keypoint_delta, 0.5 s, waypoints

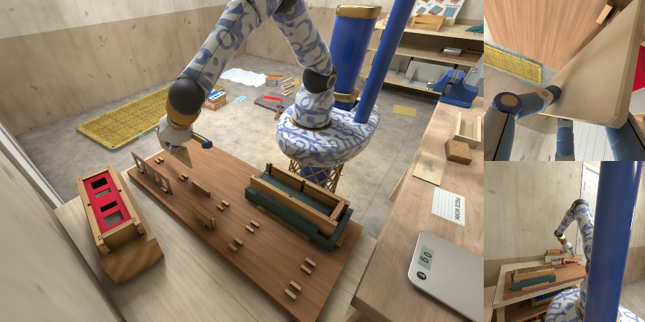R -217 403 553, -40 80 45, -74 0 -67, 1, tips 0 -12 146, 6 4 145, -5 4 145. Base. Camera 544, -1 65 76, 100 1 0

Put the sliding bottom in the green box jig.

R508450535637533460584546459t500524486i473484477m526483476 B500500500
